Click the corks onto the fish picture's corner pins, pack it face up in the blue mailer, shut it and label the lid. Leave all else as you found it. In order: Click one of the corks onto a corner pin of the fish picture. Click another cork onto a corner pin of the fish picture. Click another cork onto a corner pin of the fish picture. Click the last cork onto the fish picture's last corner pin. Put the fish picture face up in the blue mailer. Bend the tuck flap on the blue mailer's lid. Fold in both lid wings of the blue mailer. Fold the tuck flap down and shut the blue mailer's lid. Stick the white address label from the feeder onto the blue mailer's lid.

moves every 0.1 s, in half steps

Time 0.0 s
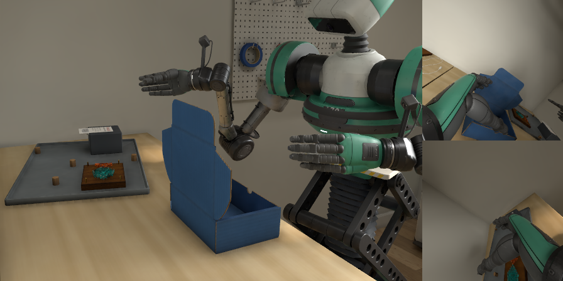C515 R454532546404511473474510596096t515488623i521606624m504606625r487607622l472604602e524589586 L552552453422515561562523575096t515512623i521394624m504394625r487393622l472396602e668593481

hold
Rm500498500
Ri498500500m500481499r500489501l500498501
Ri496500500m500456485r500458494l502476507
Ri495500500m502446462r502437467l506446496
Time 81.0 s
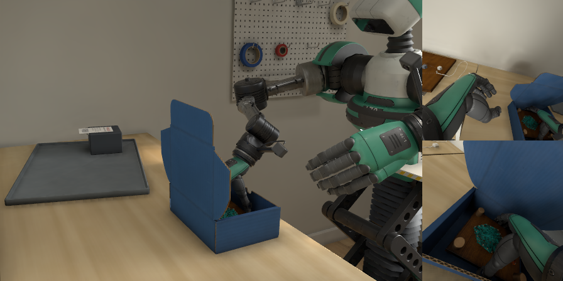C515 R510600466497599490410493457096t516481619i521615619m504612622r488613618l471607600e533545567 L548550411443559557571500570030t515475625i521431625m504431625r488430622l473428609e662568424

R504490503494500515500m500503498
R504486503494500515500
R504484503492500515500t499498499m500503499
R504484503492500513500m500503499
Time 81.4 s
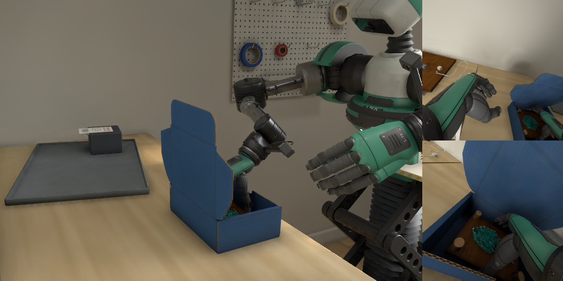C515 R510597466486598485412481458096t516480619i521613620m504613621r488613618l472607600e533546569 L548550411443559557571500570030t515475625i521431625m504431625r488430622l473428609e661568424

R504490503495500509500m500503499
Rt500498499
Rm500502500
Rt500498499
hold
R500498500t500504502i500496502m500495502r500495503l500496503
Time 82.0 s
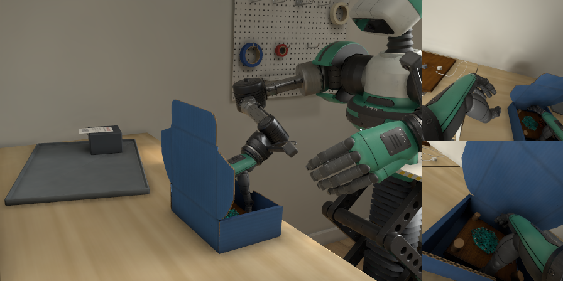C515 R510596466483597483412478458096t515480619i521613620m504615621r488613618l472607600e532546570 L548550411443559557571500570030t515475625i521431625m504431625r488430622l473428609e662568424

R500498498500500498500t500510505i500491505m500493503r500494503
R498496498t500503502m500493503r500494503
R498496500t500498498i500495502m500494502r500495501
R498496500t500499499i500499500m499500500r500496500l501499501
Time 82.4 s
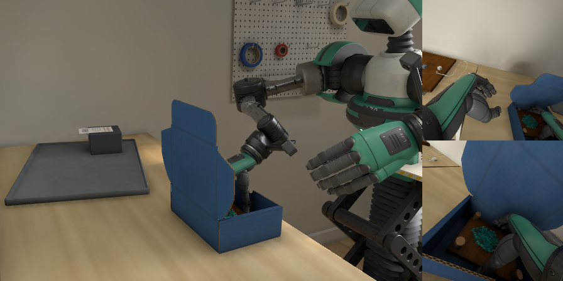C515 R510596466484597483412478458096t515483621i521604625m505607625r488606622l472603603e532546570 L548550411443559557571500570030t515475625i521431625m504431625r488430622l473428609e662568424

R498496500t500509503i500498501m500499500r500498500l501500500
R498494498500498498500t500515505i500498501m500498500r500498500l500498501
R498488498t500498499i500499500m500497501r500497500
R496474499503500494500m500496501
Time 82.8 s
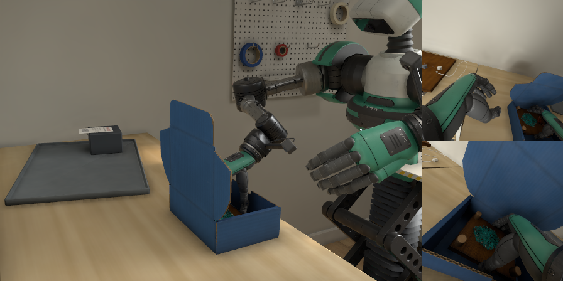C515 R510595466485597483412479457096t515491623i521599626m504605625r488602622l472601604e532545570 L548550411443559557571500570030t515475625i521431625m504431625r488430622l473428609e662568424

R498452500508502489500t500498499i500503499m500498500e495468491
R504430501508502487500t500508502i500502499m500498500r500498500l500498501e494458489
R513416506505500491500t500501502i500503499m500497500r500496500l500502499e494460497
R523410511502498498500t500502502i500497499m500492500r500492500l501498501e493462507
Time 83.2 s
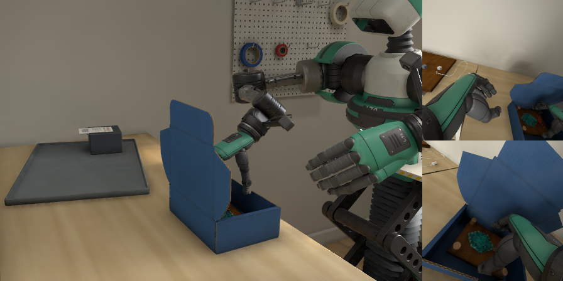C515 R511582466492599488410488457094t515490623i521596627m504602625r488599621l472600604e531538569 L548550411443559557571500570030t515475625i521431625m504431625r488430622l473428609e662568424

R530404517497498504500t500506502i500496499m500488500r500488500l501496502e494460515
R528402516493498509500t500513501i500495498m500488500r500488500e493462519
R507394507488496514500t500514501i500493499m500488500r500488500l500493503e495462518
R490394499487494516500t500511500i500491500m500488500r500488500l500490503e498464514
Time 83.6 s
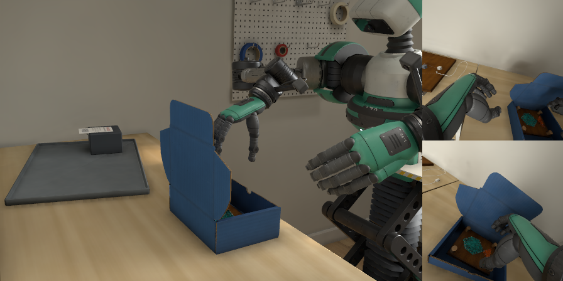C515 R515561469486598483412480456072t515501625i521590625m504587625r488584621l472595607e530530572 L548550411443559558571500570030t515475625i521431625m504431625r488430622l473428609e661568424

R483388493485492518500t500511500i500489500m500488500r500488500l500490502e500462512
R479392491485492518500t500510500i501489500m500488500r500490500l500490501e500464510
R470402485483494520500t500510500i501489500m500495500r500495500l500488500e499474506
R455420477485496520500t500510500i500495500m500495500r500497500l500488500e501482496
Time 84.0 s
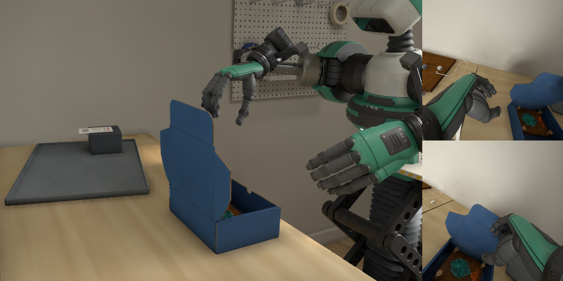C515 R510538466474592471418464455046t515513625i521576626m504573625r488571621l472580609e530523574 L548550411443559557571500570030t515475625i521431625m504431625r488430622l473428609e662568424

R438452466487498516500t500510500i500494500m500497500l500495500e502492486
R431476461490498515500t500501499i500496499l500496500e503498480
R440494467492500511500t500500499i500498500l500499500
R457500477495500507500t500501500i500499500l500498500
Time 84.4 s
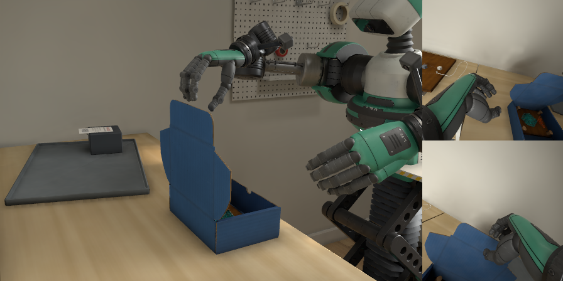C515 R496531459466587465423452457035t515520624i521570625m504570625r488570621l472573609e530522570 L548550411443559557571500571030t515475625i521431625m504431625r488430622l473428609e661568424

R479500489t500508499i500497499m500498499
R494500497500500502500t500501500i500499500m500499500
Rt500500501
Rt500505500i500497500m500499500
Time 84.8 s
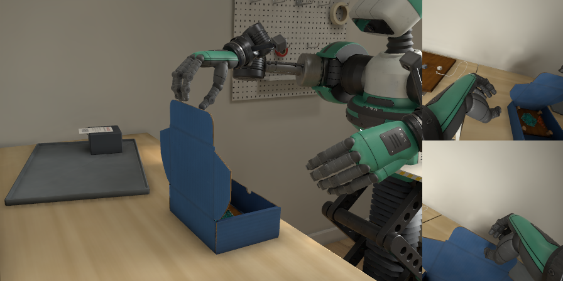C515 R494531457464586464424451457031t515523624i521569625m504569625r488570621l472572609e531522569 L548550411443559557571500570030t515475625i521431625m504431625r488430622l473428609e661568424

R498506498t500504500i500498500r500498500l500498500
R493520493498500502500t500506499i500496500m500497500
R491536491t499500500i500500501m500499500l500498500
R495548495t500503500i500495500m500496500r500495500l500495500
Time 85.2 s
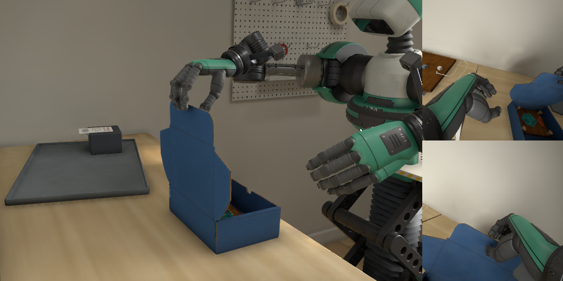C515 R492536456464586463425450458024t515528624i521566626m504567625r488568621l472570609e530524569 L548550411443559557571500570030t515475625i521431625m504431625r488430622l473428609e661568424

R500548500497502504500m500495500l500495500
R502540502495502509500t500503500r500495500l500495500e499520510
R502528502491500517500i500498500m499500500
R508516503486500524500t501514496i499492498m500497499
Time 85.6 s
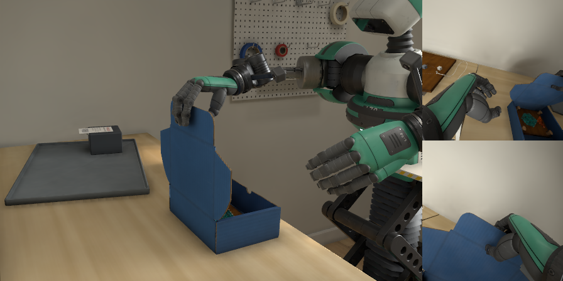C515 R492544456456580460429441461016t515531624i521561625m504563625r488562622l472565609e530529571 L548550411443559557571500570030t515475625i521431625m504431625r488430622l473428609e661568424

R513512506483500530500t503525490i499486495m500494497l501498500
R517510511483500532500t503523491r500494500
R519508511481500532500t502516494i500493498l501497499
R519508511481500534500t501511496i500496499m500499500l500497499e502530514
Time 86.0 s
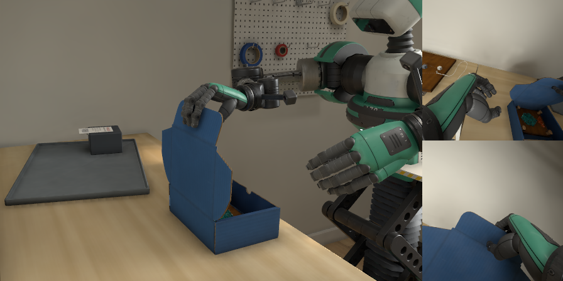C515 R496545458440563451445423469002t516538622i521554623m504557622r488557622l473563609e530536575 L548550411443559557571500570030t515475625i521431625m504431625r488430622l473428609e662568424

R517508511481502534500t501509497m500500501r500497500e502528510
R513508508481502534500t500506499i500498500m500501502l499501501e503530505
R509510505481500534500t500502500i500500501m500502502e506532501
R505510505481500534500t500501500i500501501m500502501e507530497
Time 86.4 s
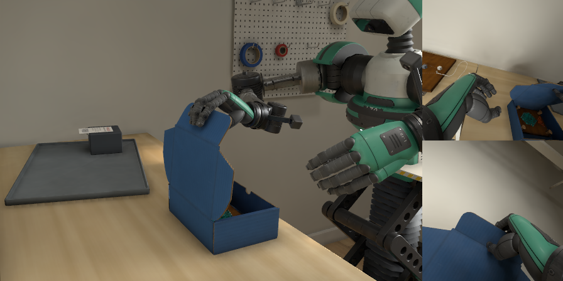C515 R498545459429544445462410478005t515537623i521556624m504558624r488555622l472564609e531542576 L548550411443559557571500570030t515475625i521431625m504431625r488430622l473428609e661568424

R504510503481500534500t500499500m500502500l500498500e507528493
R502512502481500534500t500498501i500499500e508528487
R504512503481500530500t500498501i500499500m500502501
R502512500484500524500t500498501i500500499
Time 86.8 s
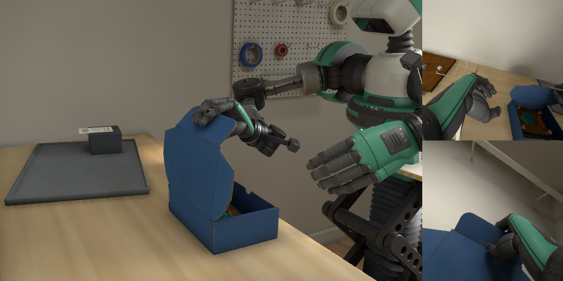C515 R499546460422519440483402490010t515534624i521558625m504560625r488555622l472563610e532547575 L548550411443559557571500570030t515475625i521431625m504431625r488430622l473428609e662568424

R500510500489500519500i500500499
hold
Ri500501501
Rl501498500
R496504499498502500500
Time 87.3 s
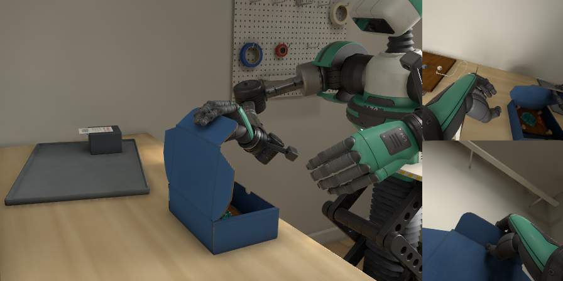C515 R500546460421510439491401494013t515533624i521560625m504561625r488555622l472563610e533548574 L548550411443559557571500570030t515475625i521431625m504431625r488430622l473428609e662568424

Rt500499500i500499500
hold
R498504500l500499500 L498500500
R505490505501500496500 L484506502
R515472510503500492500i500501500l500501500 L463512503
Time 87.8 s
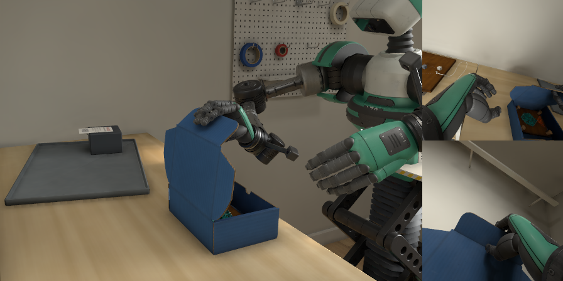C515 R500546460421511440490401494014t515531624i521559626m504561625r488555622l472563610e533548574 L547551411443559557571500570030t515475625i521431625m504431625r488430622l473428609e661568424

R524450516506502485500i500502500m500501500r500501500e491474521 L437522505
R530434519509502479500t500501499i500503500m500503500r500503500l500502500e488464525 L414530507
R525430522510500475500t500501499i500503500m500503500r500504500l500503500e490460527 L403534510
R512436526506496471500t501499499i500505500m500505500r500506500l500504500e491460531 L403532510500498500500
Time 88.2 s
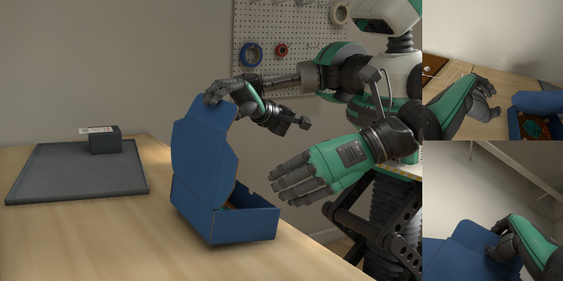C515 R505536463423524441479403489019t515528625i521562626m504563625r488557622l472565610e531542579 L533555412444559558571500570030t515475625i521431625m504431625r488430622l473428609e647569425

R494448527501494466500t500495500i500507500m500506500r500513500l501507499e495468536 L418528508
R479462529497494463500r500511500 L440522507
R471470532495492463500l500503500 L467510503
R464478535495492463500 L488504500
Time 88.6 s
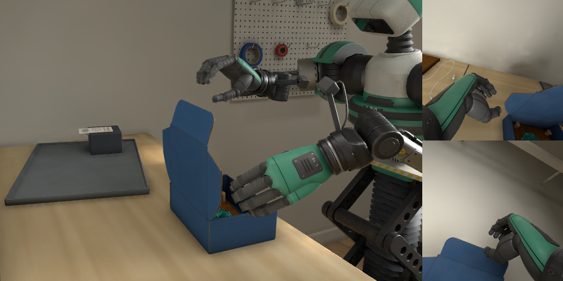C515 R502527470436544438453413487030t515524624i521569626m504569625r488570622l473573609e530536587 L517561414443559558571500570030t515475625i521431625m504431625r488430622l473428609e636569427

R460484538493492465500l500499500
R456492540493494465500e506482552
R453498544493494463500
R453496546495494463500
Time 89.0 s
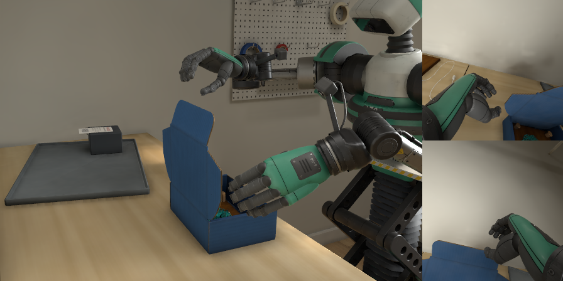C515 R495525477450555433435425488030t515524624i521569626m504569625r488570622l473572609e531533598 L517561414443559557571500571030t515475625i521431625m504431625r488430622l473428609e636569427

R453500544495492463500
R453500544493492465500
R455502542493492465500
R456506540495494463500
